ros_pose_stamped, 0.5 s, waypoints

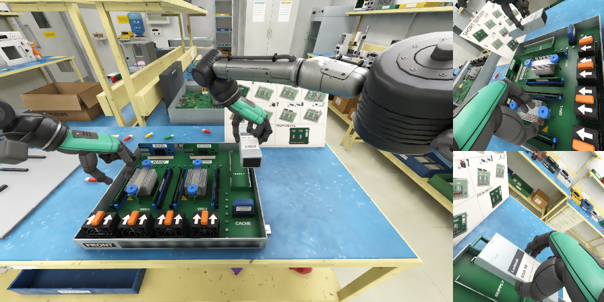R 579 -68 151, 1 0 -100, 0 -100 0, 49, tips 15 14 125, 24 77 125, 6 78 126, -10 43 56, -22 42 51. L 449 267 128, 0 0 -100, -65 76 1, 24, tips 15 -27 124, 24 -66 125, 6 -67 125, -10 -40 66, -21 -39 60. Base. Camera 159 -2 432, 79 0 -62, 0 -100 0
right_pose: {position: {x: 0.5794, y: -0.0680, z: 0.1514}, orientation: {x: 1.000, y: 0.001, z: 0.005, w: 0.002}}
right_gripper: {position: 0.0488}
right_thumb: {thumb_x: 0.0147, thumb_y: 0.0136, thumb_z: 0.1245}
right_index: {index_x: 0.0235, index_y: 0.0773, index_z: 0.1254}
right_middle: {middle_x: 0.0063, middle_y: 0.0775, middle_z: 0.1258}
right_ring: {ring_x: -0.0099, ring_y: 0.0433, ring_z: 0.0559}
right_little: {little_x: -0.0219, little_y: 0.0420, little_z: 0.0506}
left_pose: {position: {x: 0.4492, y: 0.2670, z: 0.1278}, orientation: {x: 0.346, y: -0.938, z: -0.003, w: 0.000}}
left_gripper: {position: 0.0243}
left_thumb: {thumb_x: 0.0145, thumb_y: -0.0272, thumb_z: 0.1240}
left_index: {index_x: 0.0236, index_y: -0.0665, index_z: 0.1254}
left_middle: {middle_x: 0.0062, middle_y: -0.0665, middle_z: 0.1251}
left_ring: {ring_x: -0.0097, ring_y: -0.0401, ring_z: 0.0656}
left_little: {little_x: -0.0214, little_y: -0.0390, little_z: 0.0597}
base: {forward: 0.0000, left: 0.0000, turn_left: 0.000}

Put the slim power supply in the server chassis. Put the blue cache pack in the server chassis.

right_pose: {position: {x: 0.5794, y: -0.0655, z: 0.1536}, orientation: {x: 1.000, y: 0.001, z: 0.006, w: 0.003}}
right_gripper: {position: 0.0338}
right_thumb: {thumb_x: 0.0156, thumb_y: 0.0346, thumb_z: 0.1206}
right_index: {index_x: 0.0227, index_y: 0.0671, index_z: 0.1240}
right_middle: {middle_x: 0.0057, middle_y: 0.0672, middle_z: 0.1228}
right_ring: {ring_x: -0.0100, ring_y: 0.0435, ring_z: 0.0558}
right_little: {little_x: -0.0212, little_y: 0.0412, little_z: 0.0513}
left_pose: {position: {x: 0.4492, y: 0.2693, z: 0.1272}, orientation: {x: 0.346, y: -0.938, z: -0.001, w: 0.001}}
left_gripper: {position: 0.0245}
left_thumb: {thumb_x: 0.0146, thumb_y: -0.0273, thumb_z: 0.1240}
left_index: {index_x: 0.0236, index_y: -0.0663, index_z: 0.1254}
left_middle: {middle_x: 0.0062, middle_y: -0.0658, middle_z: 0.1250}
left_ring: {ring_x: -0.0098, ring_y: -0.0409, ring_z: 0.0652}
left_little: {little_x: -0.0212, little_y: -0.0391, little_z: 0.0598}
base: {forward: 0.0055, left: 0.0169, turn_left: 0.007}
